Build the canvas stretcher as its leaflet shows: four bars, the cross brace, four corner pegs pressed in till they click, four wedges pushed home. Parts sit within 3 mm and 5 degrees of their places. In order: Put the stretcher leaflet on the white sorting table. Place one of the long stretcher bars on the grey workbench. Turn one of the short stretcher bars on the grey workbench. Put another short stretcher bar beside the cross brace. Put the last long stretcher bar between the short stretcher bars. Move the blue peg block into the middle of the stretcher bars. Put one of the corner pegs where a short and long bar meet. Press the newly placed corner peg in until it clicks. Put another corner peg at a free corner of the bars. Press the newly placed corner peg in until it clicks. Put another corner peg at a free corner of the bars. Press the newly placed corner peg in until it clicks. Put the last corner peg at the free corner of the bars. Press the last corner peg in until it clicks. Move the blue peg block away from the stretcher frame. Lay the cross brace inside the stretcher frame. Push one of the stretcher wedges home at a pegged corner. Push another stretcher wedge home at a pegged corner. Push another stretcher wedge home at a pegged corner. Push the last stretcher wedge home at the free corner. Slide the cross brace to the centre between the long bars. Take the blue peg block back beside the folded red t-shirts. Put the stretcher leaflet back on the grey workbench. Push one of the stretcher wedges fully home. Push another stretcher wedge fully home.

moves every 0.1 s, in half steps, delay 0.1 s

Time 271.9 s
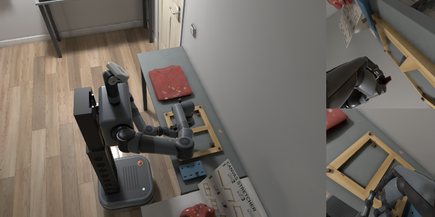C552 R537862494448584485581554523000t515535624i524551625m506544565r487542558e531781407 L534863493567510574427494568004t516468624i525440625m506456565r487459558e440861548

Rt500498500i500504501 Lm500499499r500499499
Rt501495500i501509501m500500502r500499501
Rt502492500i501510500m500500505r500499505
Rm500500506r500498506
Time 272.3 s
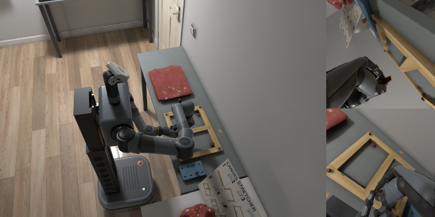C552 R537862494448584485581554523002t516532624i524556626m506544567r487542558e531781407 L534863493567510574427494568004t516468624i525439625m506455564r487458557e440861548

Rt501495499i500503499m500500506r500499506
Rt501497500m500500504r500500504
Rt501498500m500500503r500500503
Rt501499500
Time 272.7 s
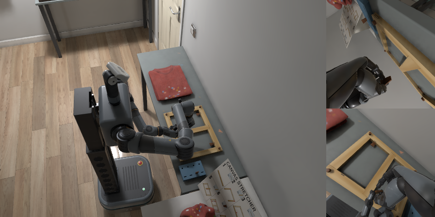C552 R537862494448584485581554523010t517526623i525561625m506544574r487540565e531781407 L534863493567510574427494568004t516468624i525439625m506455564r487458557e440861548

Rt501500500
hold
Rt501501500
hold
Rt500501500
R505490502t500502500
R513476505
R520468506
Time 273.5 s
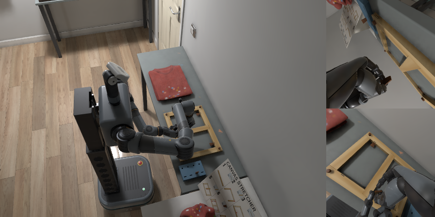C552 R538861494448584485581554523008t517528623i525561625m506544575r487540567e531781408 L534863493567510574427494568004t516468624i525439625m506455564r487458557e440861549

R520466506t500502500
R519468507t500503500
R515472504
R510482502
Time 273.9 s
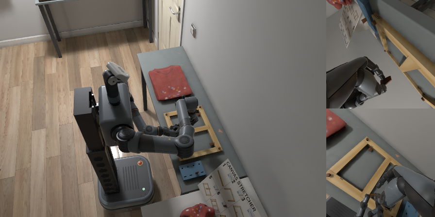C552 R542854496448584485581554523005t517531623i525561625m506544575r487540567e531778408 L534863493567510574427494568004t516468624i525439625m506455564r487458557e440861548

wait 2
R500500500
hold
L499500507494502505500
L498502519488506512500
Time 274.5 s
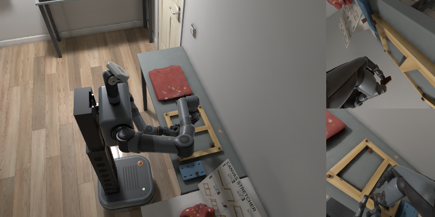C552 R543852496448584485581554523005t517532623i525561625m506544575r487540567e531777409 L534863493567510574427494568004t516468624i525439625m506455564r487458557e440861548

L495506528481508517500
L496508535477508522500e476488539
L498508538473508523500e478484543
L496508539474510525500
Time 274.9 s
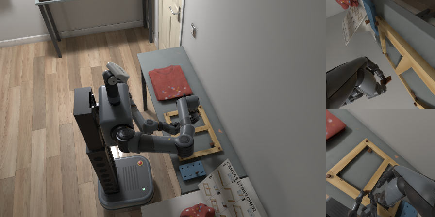C552 R543852496448584485581554523005t517532623i525561625m506544575r487540567e531777409 L533865498568528568431494572004t516468624i525439625m506455564r487458557e435859555

L496508539474510525500
L498508538474510525500
R493510499502500495500 L498506538476510524500
R482520495505500487500 L499508540474508525500
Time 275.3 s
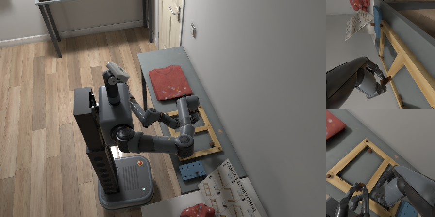C552 R543852496448584485581554523005t517532623i525561625m506544575r487540567e531778409 L533868507565553554438496578004t516468624i525439625m506455564r487458557e430854565

R472530491507500477500 L499510540474508525500
R463540491508500470500 L498508538477510526500
R458544490510500469500e497512484 L498508538477510526500
R456544491510500469500 L499510540475510527500
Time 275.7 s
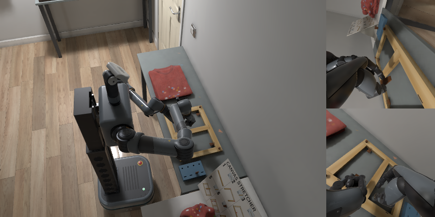C552 R538859494463592489589539525004t517532623i525561625m506544575r487540567e530779404 L532870515556574538443500582004t516468624i525439625m506455564r487458557e428845576

R458544490509502467500 L499512540476510529500
R458546490509502467500 L500514539478510528500
R461550491508500470500 L500526533480508524500
R466552493508500474500 L500540524484506518500
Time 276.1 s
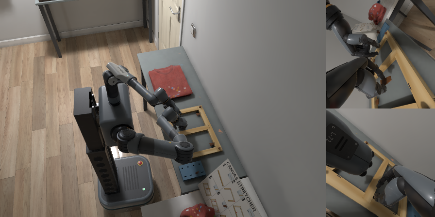C552 R529869492486599496595514526004t517532623i525561625m506544575r487540567e530785403 L532873524542589520449504586004t516468624i525439625m506455564r487458557e430831589

R476548496507500481500 L500546515492504510500
R490542498e501526511 L501546506
R499528498e500512509 L500532500
R502512499 L499514498
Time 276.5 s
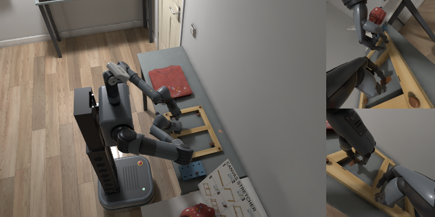C552 R525879491500600501596500526004t517532623i525561625m506544575r487540567e530795406 L532883527534593512452506587004t516468624i525439625m506455564r487458557e431828591

hold
R500500500 L498500501
hold
hold
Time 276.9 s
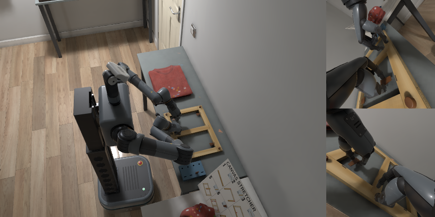C552 R525881491500600501596500526004t517532623i525561625m506544575r487540567e530796407 L532884527534593512452506587004t516468624i525439625m506455564r487458557e431828590

R500506500 L494504505497496499500
R499514498500498500500 L488510508497492499500
R497516499 L490512507499494498500
R498512501 L495512502t504489497i499511496r500499500
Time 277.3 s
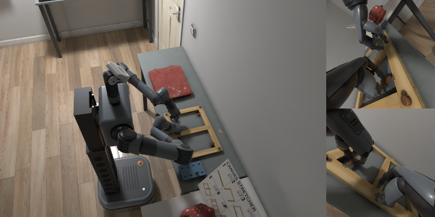C552 R525882491500600500596500527004t517532623i525561625m506544575r487540567e530797407 L530886528534593512449508586004t516468624i525439625m506455564r487458557e428829590

R500510500 L496510500
R500510500498500501500 L495504498
L495500498
R499506498 L495500498
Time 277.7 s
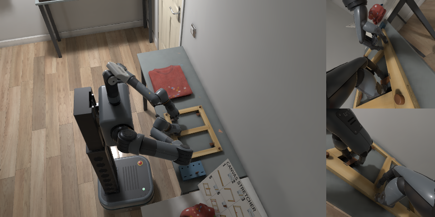C552 R525884492500600500596500527004t517531623i525561625m506544575r487540567e530798407 L529888528534593512448508585005t517468624i525440625m506455564r486457556e426830589

Rt499500501 L493500499500498500500
L490500498
hold
hold
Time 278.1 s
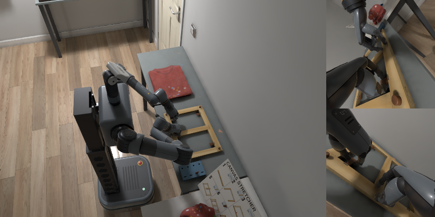C552 R525884492499600500596501527004t517532624i525561625m506544575r487540567e530798407 L527888528534593513448508585005t517468624i525439625m506455564r486457557e425830588

R501508497499500498500
Rt500498500
R501508497
hold
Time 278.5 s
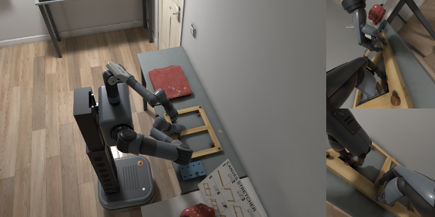C552 R524884492500600500596500528004t517532624i525561625m506544575r487540567e530798407 L527888528534593513448508585005t517468624i525439625m506455564r486457557e424830588

hold
L497500497t502489497
Rt499498500 L492500497500502500500
L491500495
Rt499498501 L492500497
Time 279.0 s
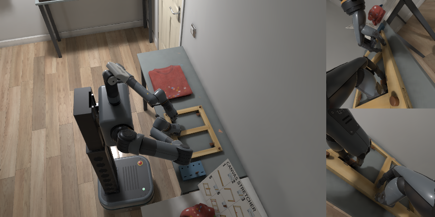C552 R525884492500600500596500528004t517532623i525561625m506544575r487540567e530798407 L526888527535593513448508585004t517468624i525439625m506455564r486457557e424830588

L492500497
L492500497
L495500498
hold
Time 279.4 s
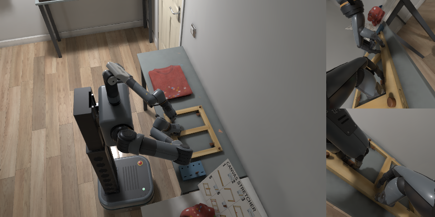C552 R525884492500600500596500528004t517532624i525561625m506544575r487540567e530798407 L524888527535593512449508585004t516468624i525440625m506455564r486457557e422829588

hold
Lt501495499i499505498
Lt500501500i500501500
Li500499500
Lt500502500i500499500
Li500498500
Lt500503500i500497500
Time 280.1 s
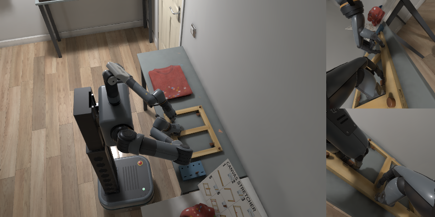C552 R525884492500600500596500528004t517532624i525561625m506544575r487540567e530798407 L524888527535593512449508585007t516470624i525438625m506455564r486457557e422829588

Lt501504500
Rt499497500
Lt501503500
hold
hold
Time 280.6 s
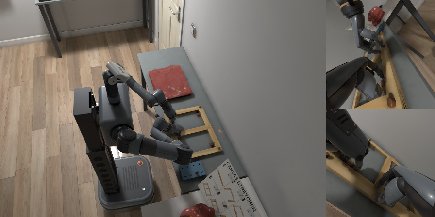C552 R525884492500600500596500527005t517531623i525561625m506544575r487540567e530798407 L524887527535593512449508585012t516474623i525435625m506455564r486457557e422829588

hold
R499480498t500491500i501508500
R501452497t499486500i501512500e503466492
R504428498500498500500t500492500i501508500e502448486 Lt501501500
R509418496500494500500t500498500e499442474 L500496500t501501500
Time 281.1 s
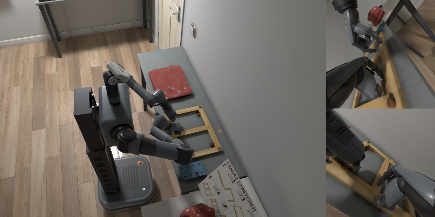C552 R525877491500600500596500528019t516521623i526570625m506544575r487540567e530795406 L524888527534593512449508585012t516474623i525435625m506455564r486457557e422829588

R533424491500484500500t501502500i500499500 L504476500
R559436484500474500500 L513450499
R574446479500466500500 L523432492499502503500t500499500m500501504r500501503
R580452479500464500500 L532428483498502505500m500500506r500502506
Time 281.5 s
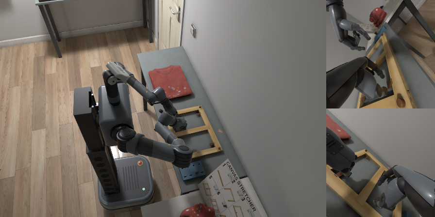C552 R534862489500600500591500542019t517522623i526570625m506544575r487540567e528782396 L526880526534593512449508585013t517475623i525435625m506455564r486457557e424827590

R580456479498464501500e468448455 L544448458497506512500m500500506r500502507
R580456479498464501500e471448465 L556468430496510520500m500500506r500501505
R580456479500464500500e473452475 L561480417495512522500t500499500m500500505r500500504
R582456478500464500500 L561486413496514524500r500500503
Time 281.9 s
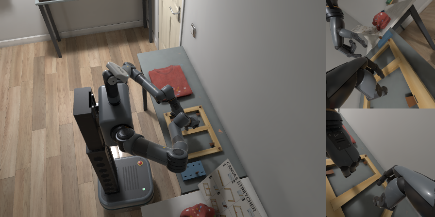C552 R552852484500600499576501565018t517522623i526570625m506544575r487540567e521770385 L536870515525597508452505588012t517474623i525435625m506456572r487460564e442828590

R582454478500462500500 L558488410495512522500m500500502
R579454480500462500500 L553488410496510520500
R578454478500464500500 L546492409496506515500
R577456480500466500500 L540494409497500512500
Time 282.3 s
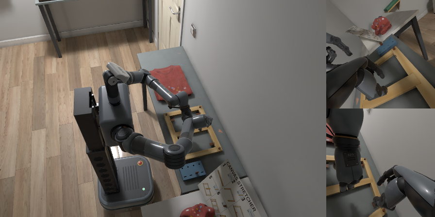C552 R570842479500600499555501584018t517522623i526570625m506544575r487540567e517760385 L548868495508600504460500591011t517473623i525435625m506456575r487460567e470832578

R575456481500464500500 L534498405495496509500
R574458479498464501500 L529500399496492506500
R558466482498470501500 L520504399499488503500
R541476488500478500500 L514506397499484498500
